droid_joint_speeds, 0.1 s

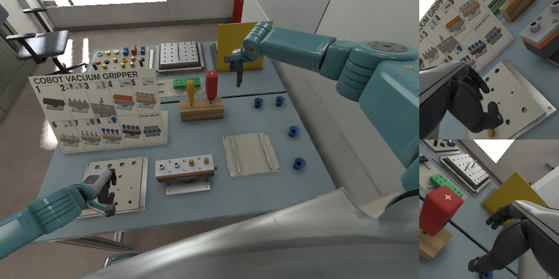R joints 75 35 -86 60 56 -49 46, 646 -301 203, 0 2 -100, 99 -16 0, 74, tips 15 2 124, 24 91 126, 7 91 125. L joints 31 55 -72 119 10 -58 68, 369 208 90, 0 -1 -100, -98 17 0, 12, tips 18 -28 106, 17 -66 108, 6 -44 74. Torso joints 508. Base. Head -17 56. Camera 88 -21 673, 53 -17 -83, -30 -96 0

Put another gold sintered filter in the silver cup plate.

[0.00, 0.01, 0.00, 0.01, 0.00, 0.00, 0.00, 0.22, 0.000, 0.000, 0.000, 0.000, 0.000, 0.000, 0.000, 0.000, 0.000, -0.28, 0.30, 0.03, -0.45, -0.18, 0.80, 0.06, 0.88, 0.000, 0.000, 0.000, 0.000, 0.000, 0.000, 0.000, 0.000, 0.000, 0.000, 0.000, 0.000, 0.00, 0.00, 0.00]
